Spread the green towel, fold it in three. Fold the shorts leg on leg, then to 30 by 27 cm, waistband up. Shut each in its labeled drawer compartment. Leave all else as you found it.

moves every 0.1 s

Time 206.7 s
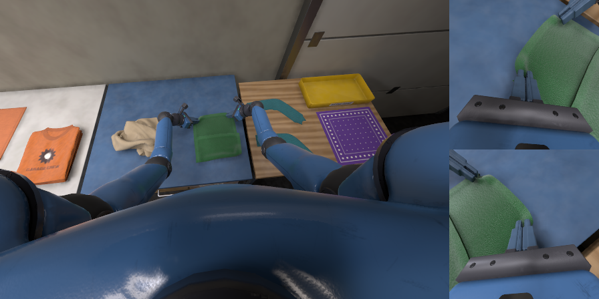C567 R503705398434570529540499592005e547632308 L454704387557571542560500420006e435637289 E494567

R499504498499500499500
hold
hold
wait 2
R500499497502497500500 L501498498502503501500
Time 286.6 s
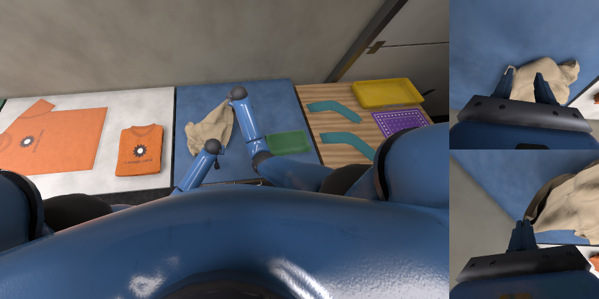C567 R510674403494582557461551423003e538639294 L487704334501595530400500504044e446649247 E494567

R508509515500502502500 L513508508496494500500
R506506511 L509505506497496500500
R503503505500501500500 L505502503499498500500
hold
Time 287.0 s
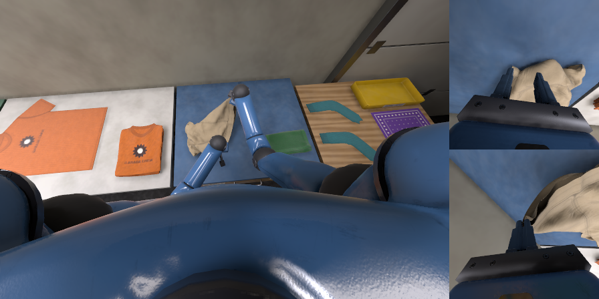C567 R512678408494582557458550424003e538637298 L491706336499597526400500497044e450649252 E494567

L500500499500500500500
hold
hold
hold
hold
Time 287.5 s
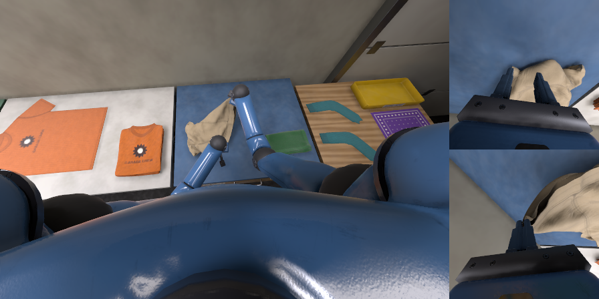C567 R512678408494582557458550424003e539637298 L491706337499597526400500497044e450649253 E494567

hold
L503500503499503500494
L506501507497505501500
L509503511496508501500
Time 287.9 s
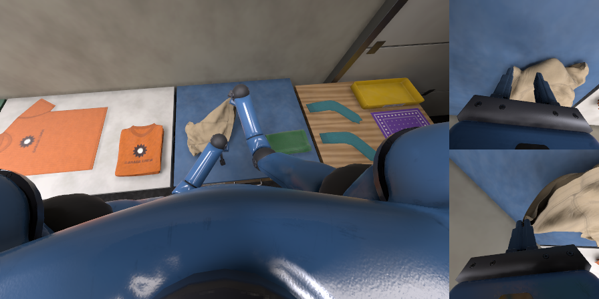C567 R512677408494582557458550424003e539637298 L493707338500597524400499501044e452648256 E494567

L511504514495510501500
L511506514494511501500
L510507513494512501500
L508508512495512500500
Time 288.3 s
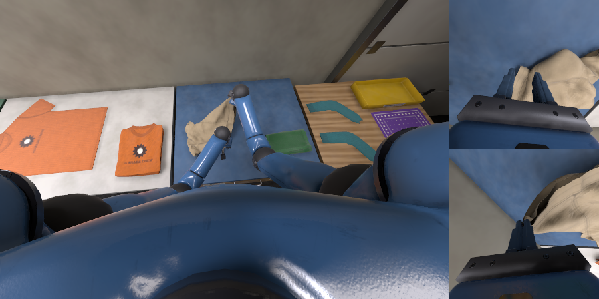C567 R512678408494582557458550424003e538637298 L497710344501599515402498519038e457646265 E494567

L507508510495511500500
L505509508495510501500
L504510508495510501500
L503512508495507501500
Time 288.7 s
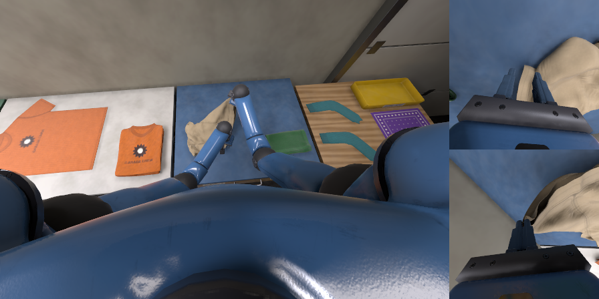C567 R512678408494582557458550424003e539637298 L500714348502600507406500535038e461642275 E494567

L502514507496504502500
L501516505497503502500
L501516505497503501500
L498515506
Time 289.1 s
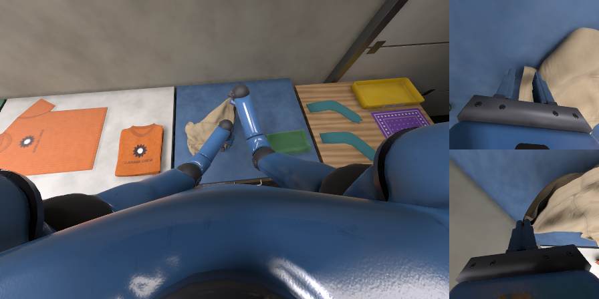C567 R512678408494582557458550424003e538637298 L500721351500600501408500540038e465637283 E494567

L495514506
L494511504500500500500
L495507503
L497504501
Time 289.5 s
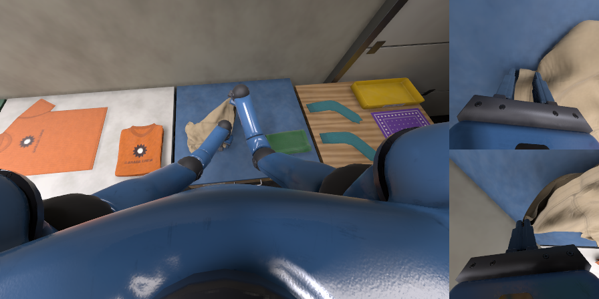C567 R512678408494582557458550424003e539637298 L498726353500600500408500540038e466634288 E494567

hold
hold
hold
L500501500
hold
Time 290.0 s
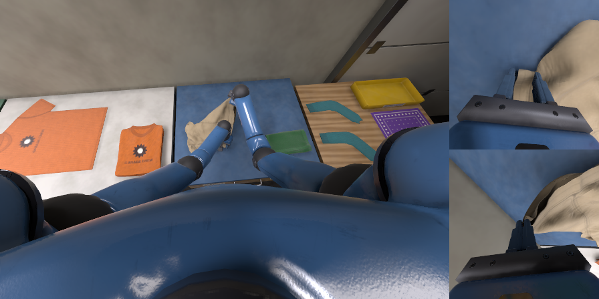C567 R512678408494582557458550424003e538637298 L498727353500600500408500540038e466634288 E494567

L500501500
hold
hold
L500501500
hold
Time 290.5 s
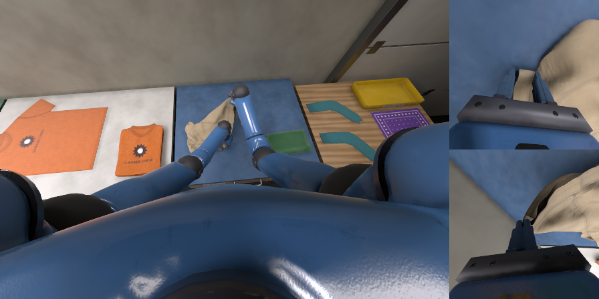C567 R512678408494582557458550424003e538637298 L498727354500600500408500540038e466634288 E494567

L500501500500500500494
L498501500
L497500501500500500488
L497500501
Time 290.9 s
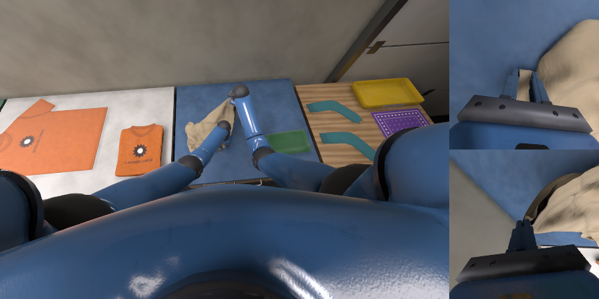C567 R512678408494582557458550424003e538637298 L497728354500600500408500540026e466634289 E494567

L497500501500500500493
L497501501
L497502501500500500494
L497502502
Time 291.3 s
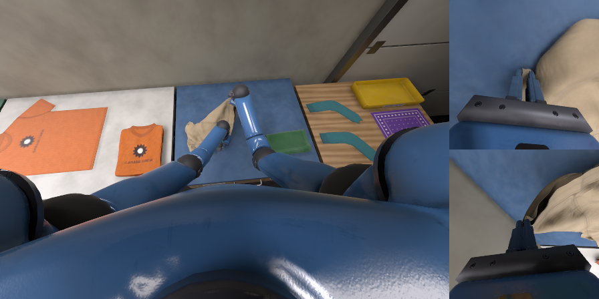C567 R512678408494582557458550424003e538637298 L496728354500600500408500540013e466634289 E494567

L497502502500500500493
L497502501500500500493
L496501501
hold
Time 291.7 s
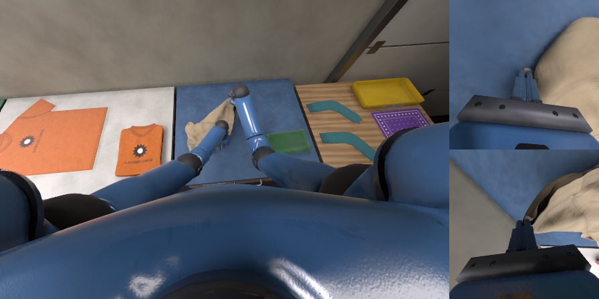C567 R512678408494582557458550424003e538637298 L494729355500600500408500540004e465633290 E494567

L499501500
L500502499
hold
hold
L500502499
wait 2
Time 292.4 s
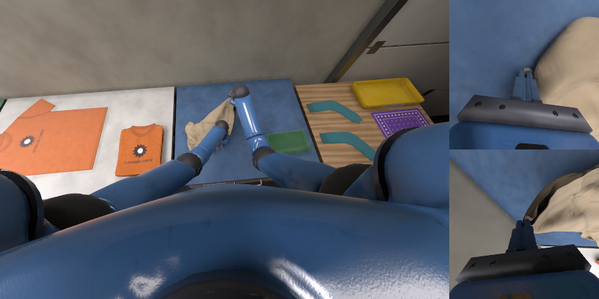C567 R512678408494582557458550424003e539637298 L494729355500600500408500540004e466633291 E494567

R500498501 L500496499500501500500
R500496501 L499488499
R501494500501499500500 L498480500500502500500
R501492500501498499500 L497474500500503500500
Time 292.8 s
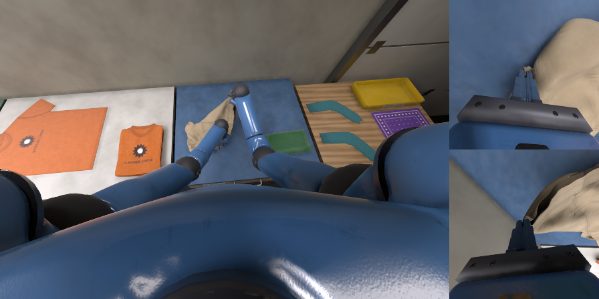C567 R512677408494582557458550424003e539637298 L494726355500600500409500541003e464636287 E494567

R502489500501498499500 L496472501502505501500
R502487500501498499500 L494472502504507501500
R503487500501498498500 L493472503505507502500
R503485501502498498500 L491473503506507502500
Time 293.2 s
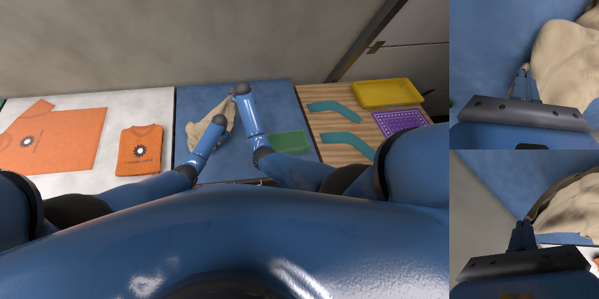C567 R513672408493581558462551423003e539637299 L492713356499600505413497549003e461640280 E494567

R504484500502498499500 L490474504506507501495
R504483500501498499500 L489474505505506502500
R504483500501498498500 L489473506505506502500
R504483500502498498500 L488474506505507502500
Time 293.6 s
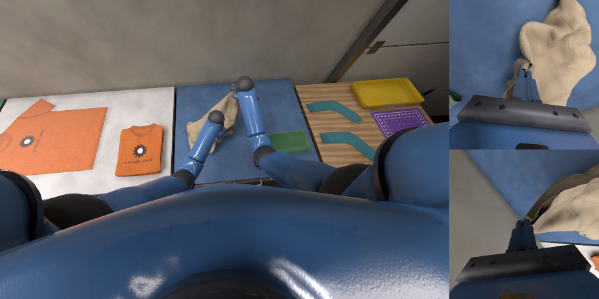C567 R515664409493580559466554423003e539637299 L487700358497599515419489558003e458642275 E494567

R504483500502498499500 L487474506506507502500
R504483500501498499500 L488474506506507501500
R503483500501498499500 L488475506505507501500
R503484501502498498500 L488475507505506502500
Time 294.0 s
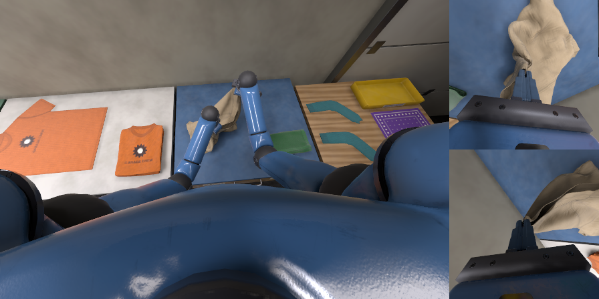C567 R517657409493579561470556423003e540637300 L481688361498597523426482565002e455644273 E494567

R503485501502499498500 L488475507505505503500
R503485500502499499500 L487476508505505503500
R502486500502498499500 L487476509505505503500
R502487501502498499500 L487476509505504503500
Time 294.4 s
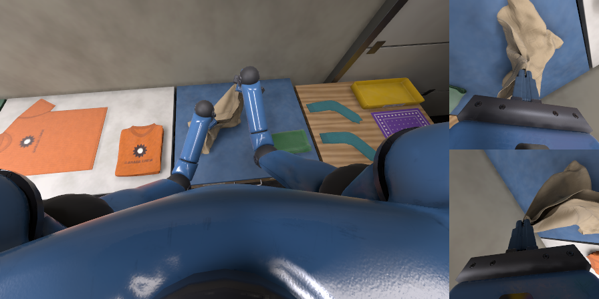C567 R518650409493577563473559424003e540636300 L475677364496595531433474569002e454644273 E494567

R502486501502499499500 L486476510504504503500
R502486501502499499500 L485477511504504502500
R502486501502499499500 L486477511505504502500
R502486501502498499500 L486477512505505503500
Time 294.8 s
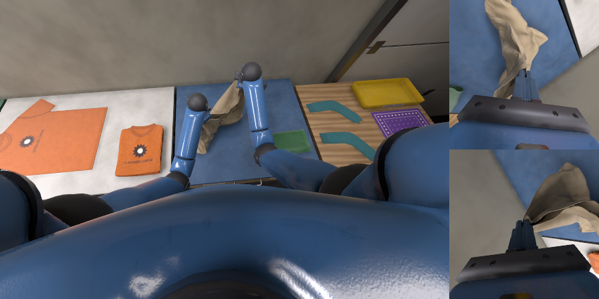C567 R519645409493576565475562425003e540636302 L469667369495592538438467571002e453643275 E494567

R502486501502498499500 L485477512505505503500
R502487501502499499500 L486479511504504503500
R501492500 L492487507503502502500
L498495503
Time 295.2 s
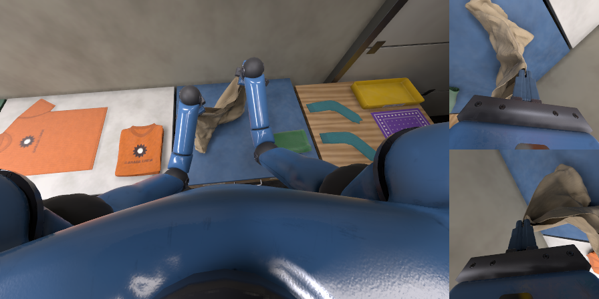C567 R520640410493574567478564426003e540635303 L463659374493590543443461573002e452642278 E494567

L500499500
hold
hold
R500494500501499500500 L494490505502502501500
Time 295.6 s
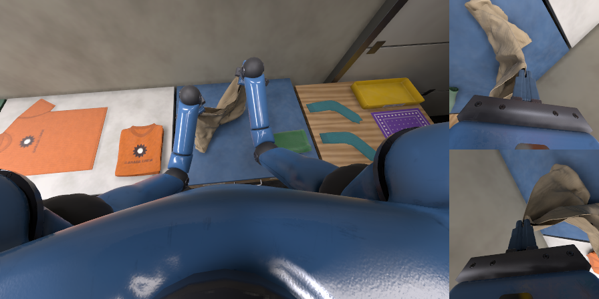C567 R519640410493574566478564426003e540635303 L463658374493590544444460572002e452642278 E494567

R501488501502499499500 L488480511504504502500
R502486502502499499500 L485477514505505503500
R501486502502498499500 L486477514505505503500
R501485501503498499500 L487476514505504503500
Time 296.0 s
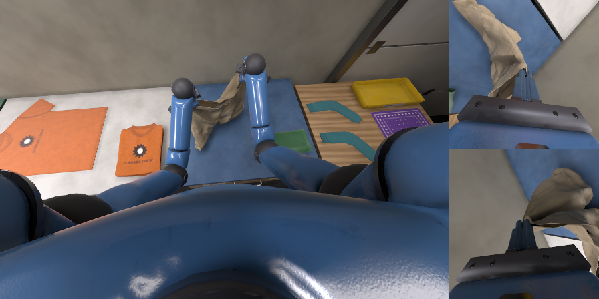C567 R520634411492573568481566427003e540634304 L457649380493586550450454573002e451640283 E494567

R502485501502499499500 L488476514505504503500
R502485501502499499500 L488476514505504503500
R502485501502499499500 L489476513505504502500
R501485501502499499500 L490476513505504503500
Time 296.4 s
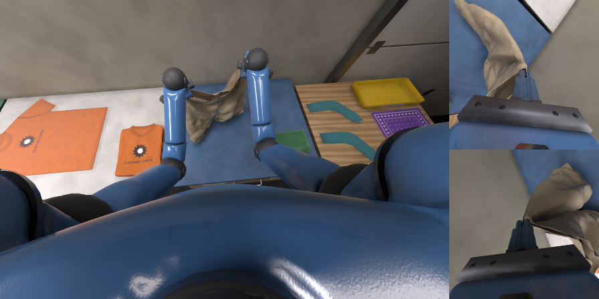C567 R521628411492571570483568429003e540633306 L452639386493582557457447573002e449637288 E494567

R501484502503499499500 L490476514506504504500
R501484502503499499500 L490476514506503503500
R501484501502499499500 L490475514506503503500
R501483501502499499500 L491475515506503504500
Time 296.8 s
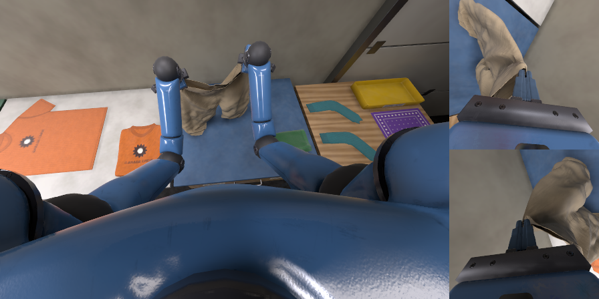C567 R521621412492568572485571431003e539631308 L448628392492577564464438570002e448634293 E494567

R501482502502499499500 L492475515506503504500
R501483502502499499500 L492475514506503503500
R501483501503499499500 L492475515506503503500
R501482501503499499500 L492475515506503504500
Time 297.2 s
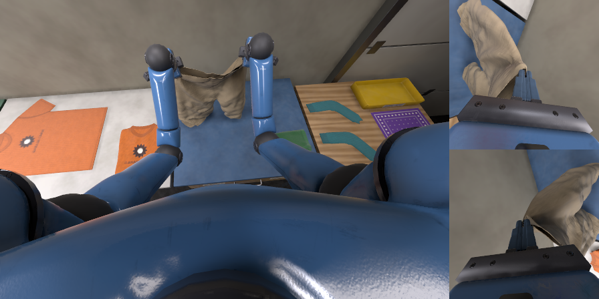C567 R521614413492566575487574434003e539629311 L444617399492571570470431566002e446630299 E494567

R501483501502499499500 L492475515506503504500
R501486501502499499500 L494480512505502502500
R500490501 L496486508504501502500
R500494500 L498492504
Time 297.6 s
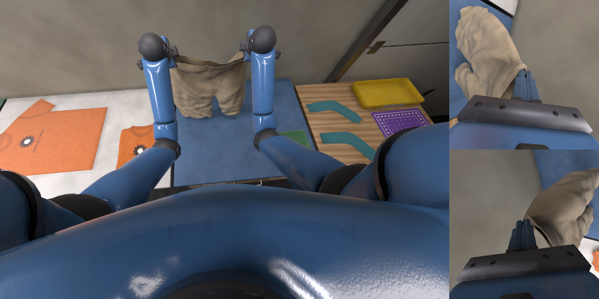C567 R522608414492564576489575435003e539627314 L441609405491565575475425562002e445626303 E494567

hold
hold
hold
hold
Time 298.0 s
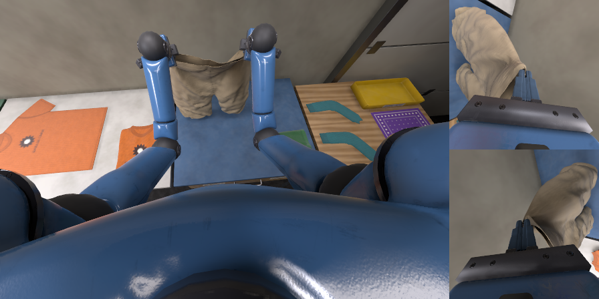C567 R522608414492564576489575435003e538626314 L441608405491565576476425561002e445626303 E494567

L500499499
hold
hold
hold
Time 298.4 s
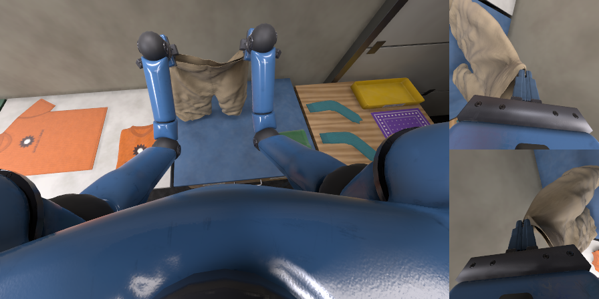C567 R522608414492564576489575435003e539626314 L441608405491565576476425561002e445626303 E494567

hold
hold
hold
hold
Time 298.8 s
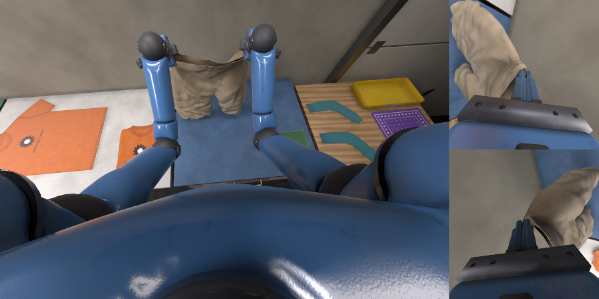C567 R522608414492564576489575435003e539626314 L441608405491565576476425561002e445626303 E494567

hold
hold
hold
hold
